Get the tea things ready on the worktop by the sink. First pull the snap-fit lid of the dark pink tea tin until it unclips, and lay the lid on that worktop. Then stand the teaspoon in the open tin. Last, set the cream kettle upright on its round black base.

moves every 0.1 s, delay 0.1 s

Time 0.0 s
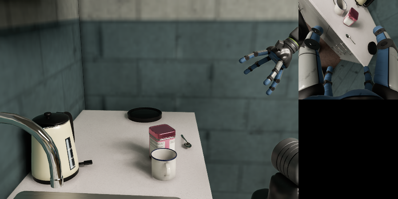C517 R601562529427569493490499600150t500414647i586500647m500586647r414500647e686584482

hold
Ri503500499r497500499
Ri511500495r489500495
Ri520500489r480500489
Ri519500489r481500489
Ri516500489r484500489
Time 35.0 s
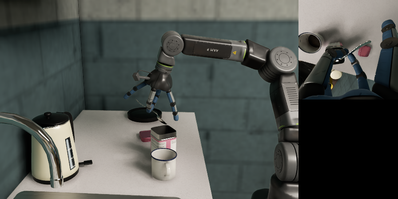C517 R502588513471595510532500595003t500491646i601500640m500510646r398500639e610547505

R501509500
R501518500e505500500
R505525499
R508526497
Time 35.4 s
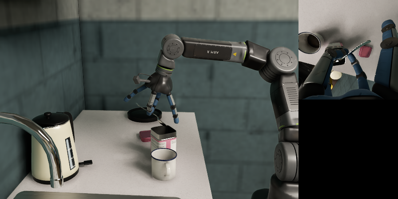C517 R502592513471595510532500595003t500491646i601500640m500510646r398500639e610548506

R514524496
R517521494
R518514494
R518508494
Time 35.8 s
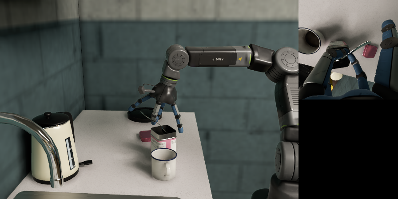C517 R507600511471595510532500595003t500491646i601500640m500510646r398500639e616548506

R518504495
R518502494
R517502494
R516503494
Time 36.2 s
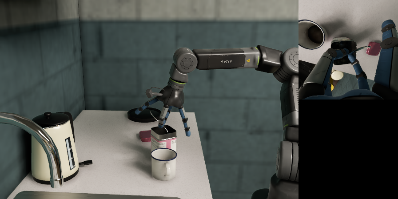C517 R514602509470595510532500595003t500491646i601500640m500510646r398500639e624548506

R512506496
R507510498
R500515500
R495518502
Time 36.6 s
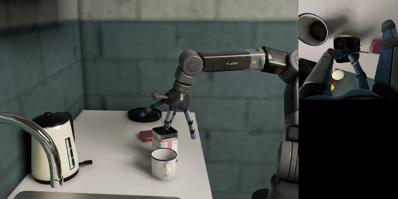C517 R517605508470595510532500595003t500491646i601500640m500510646r398500639e627549506

R492519502
R492519503
R492517503
R493515503
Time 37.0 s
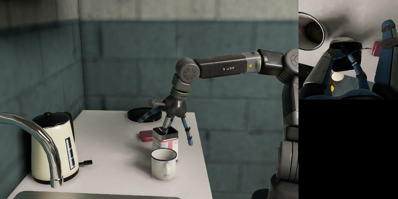C517 R514611508471595509532500595003t500491646i601500640m500510646r398500639e625549507

R495510502
hold
R500504500
hold
